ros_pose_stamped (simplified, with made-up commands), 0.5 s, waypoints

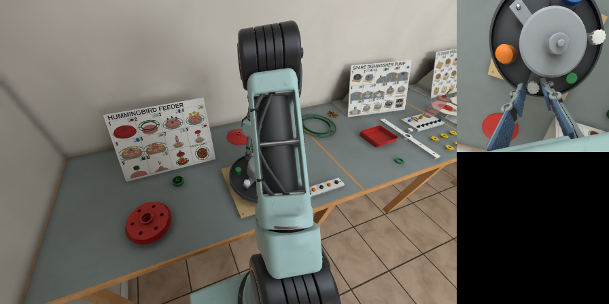R 537 -172 116, -1 1 -100, -59 80 2, 34. Base. Camera -3 110 727, 67 -22 -71, -31 -95 0
pose: {position: {x: 0.5365, y: -0.1719, z: 0.1164}, orientation: {x: 0.313, y: -0.950, z: -0.007, w: 0.005}}
gripper: {position: 0.0338}
base: {forward: 0.0000, left: 0.0000, turn_left: 0.000}

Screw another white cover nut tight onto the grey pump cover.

pose: {position: {x: 0.5359, y: -0.1721, z: 0.1162}, orientation: {x: 0.756, y: -0.654, z: -0.006, w: -0.003}}
base: {forward: 0.0000, left: 0.0003, turn_left: 0.001}
